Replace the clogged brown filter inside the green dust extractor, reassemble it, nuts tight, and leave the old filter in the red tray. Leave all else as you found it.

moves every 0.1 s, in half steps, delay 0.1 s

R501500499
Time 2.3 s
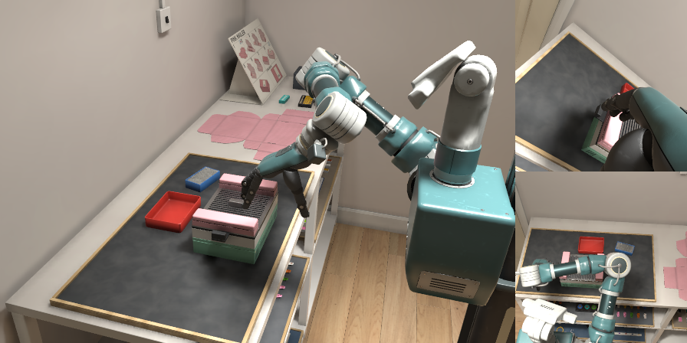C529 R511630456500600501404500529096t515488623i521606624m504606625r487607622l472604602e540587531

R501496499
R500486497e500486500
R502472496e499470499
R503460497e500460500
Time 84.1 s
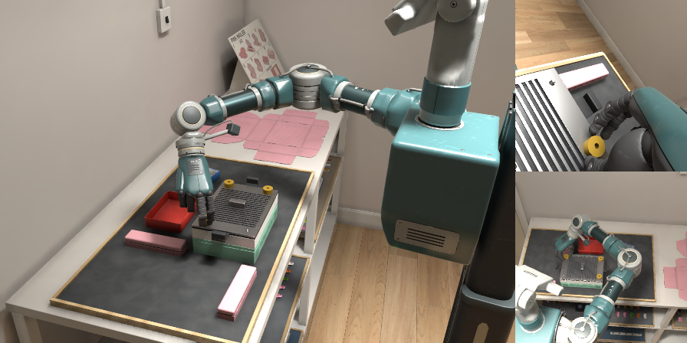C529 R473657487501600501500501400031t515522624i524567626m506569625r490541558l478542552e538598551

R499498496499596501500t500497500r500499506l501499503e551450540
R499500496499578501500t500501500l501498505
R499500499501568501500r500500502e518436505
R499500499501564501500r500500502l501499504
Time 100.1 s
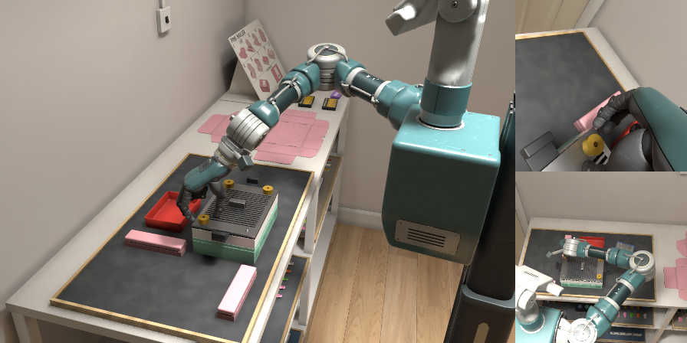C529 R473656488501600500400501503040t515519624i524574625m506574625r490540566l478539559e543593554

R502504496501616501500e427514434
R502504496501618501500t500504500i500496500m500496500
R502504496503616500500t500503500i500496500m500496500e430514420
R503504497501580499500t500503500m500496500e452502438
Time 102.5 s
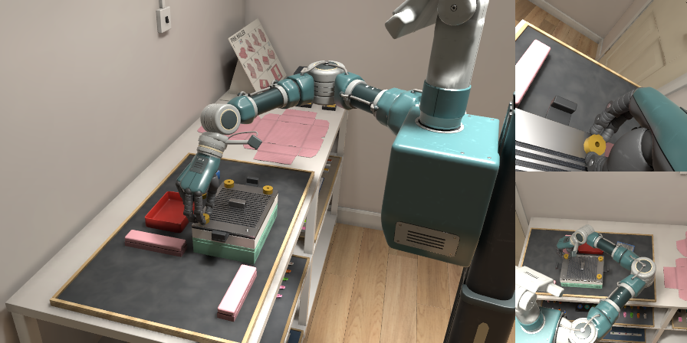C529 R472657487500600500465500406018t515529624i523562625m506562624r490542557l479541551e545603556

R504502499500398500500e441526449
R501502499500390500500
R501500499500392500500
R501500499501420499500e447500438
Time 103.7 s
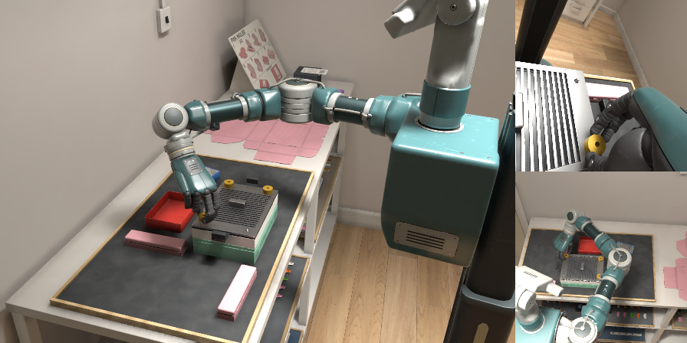C529 R472656488500600500559500419018t515529624i523562625m506562624r490542556l478542551e527606538

R503470489500506500500
R504468469500518500500
R504474449501532499500e505486506
R503484428501544501500e503486506
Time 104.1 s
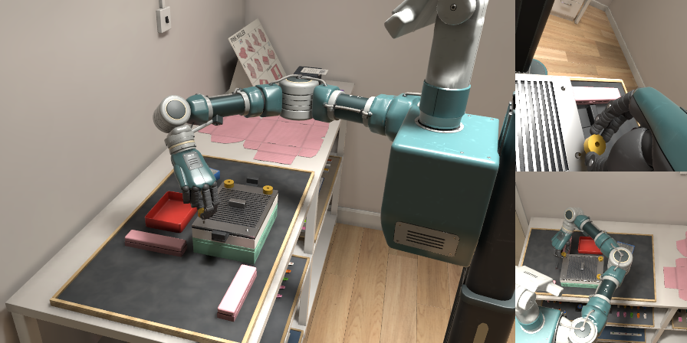C529 R473650482501600500548500412018t515529624i523562625m506562624r490542556l478542551e528603539

R505498415501552501500
R508522413500556500500
R505540415499556501500
R505552415499554501500e496508493
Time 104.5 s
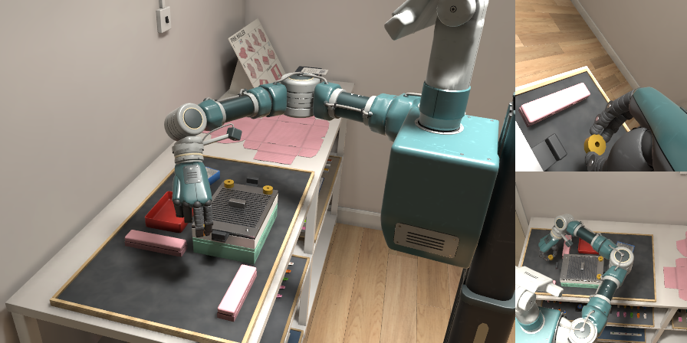C529 R474652466501600501515501401018t515529624i523562625m506562624r490542556l478542551e529603540

R505552415499554501500e488498484
R505550418499552501500
R508550424500548500500
R505542432501542501500
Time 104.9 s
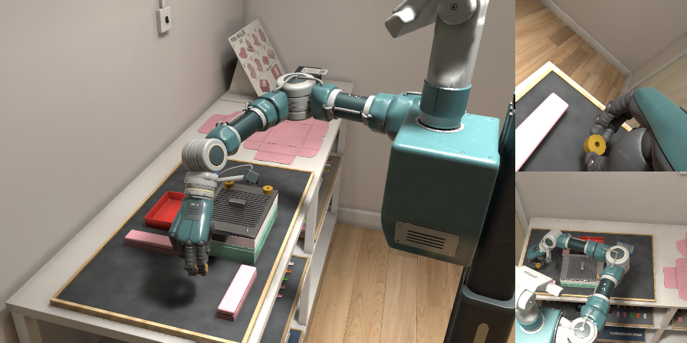C529 R474663449501600500476500403018t515529624i523562625m506562624r490542556l478542551e526603537

R505542441500536503500
R504540452500530503500
R504538463500524500500e481498468
R502536476500514500500e487504477
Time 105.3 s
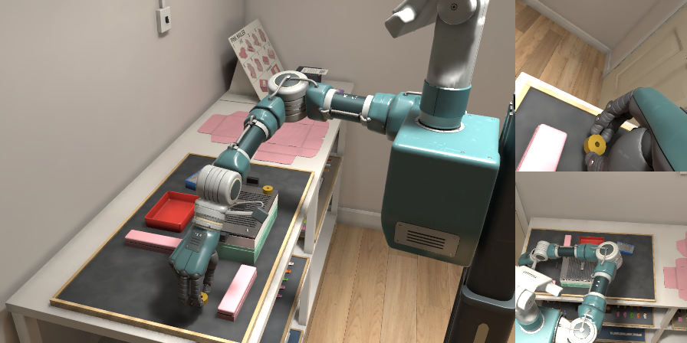C529 R475673436501600500451501413018t515529624i523562625m506562624r490542556l478542551e520600527

R502532490
R501522499500502500500
R501510499
R501506499
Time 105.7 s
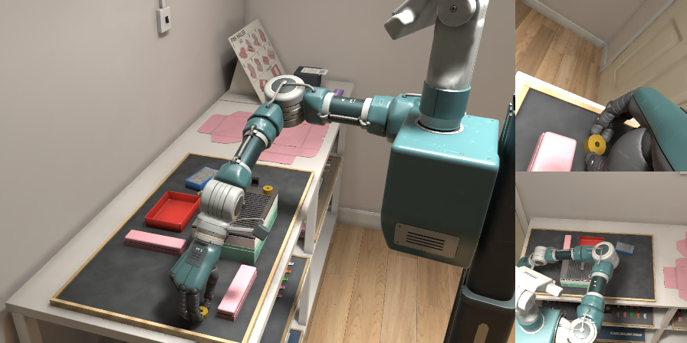C529 R475678435501600500449501414018t515529624i523562625m506562624r490542556l478542551e520602526

hold
hold
Rt500511497i499496499m500496499r500501500
Rt500504499i500499499m500498499
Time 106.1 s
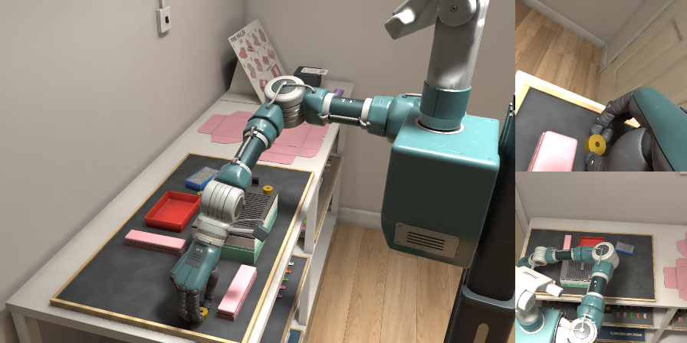C529 R475679435501600500449500414018t515529624i523562625m506562625r490542556l478542551e520602526

Rt500499500i500501500m500501500r500499500
Rt500499500i500501500m500501500r500499500
Rt500498500i500502500m500502500
Rt500498500i500503500m500503500
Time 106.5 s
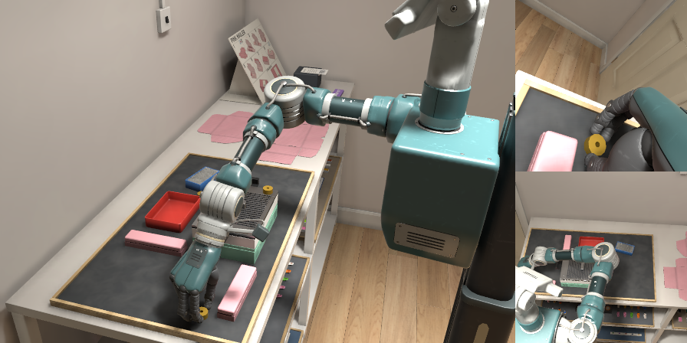C529 R475679435501600500449501414022t515527624i523564625m506564625r490542556l478542551e520602526

Rt500494500i500507500m500507500r500500501l500499501
Rt500494500i500508500m500508500r500498503l500499503
Rt500496500r500499506l500499503
Rl501499506
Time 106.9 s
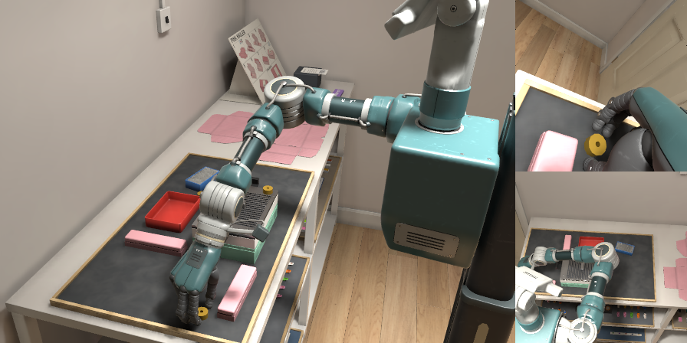C529 R475679435501600500449501414035t515521624i523572625m506572625r490540559l478541553e520603526

R500496497r500500503l501500504
R501488499i500501501m500501501r500500502l500500503
R501476499t500498501i500502501m500502501r500500502l500500502
R501468501501504501500t500498500r500500502
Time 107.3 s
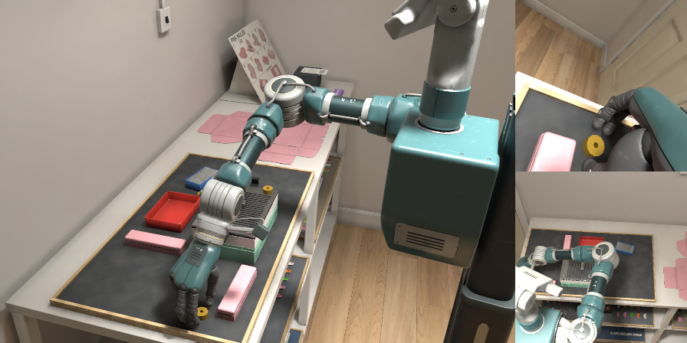C529 R475676435501600500449501414038t515520624i524574626m506573625r490540563l478540558e520601526

R503464509501508501500t500499500r500500502
R505458526500520500500r500500502l501500501
R506452544500534500500
R507446565500546500500l500499501
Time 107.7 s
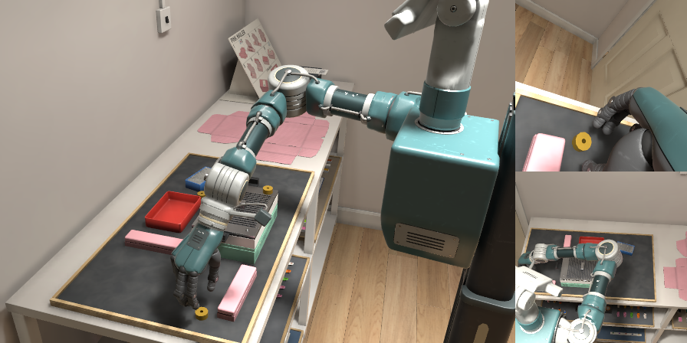C529 R476667441500600500436501423040t515519624i524574626m506574626r490540566l479540559e523595532

R508444578500556500500
R509444582500560500500e544462552
R509446582501562501500e543460545
R509448582503562500500l501500500e540464537
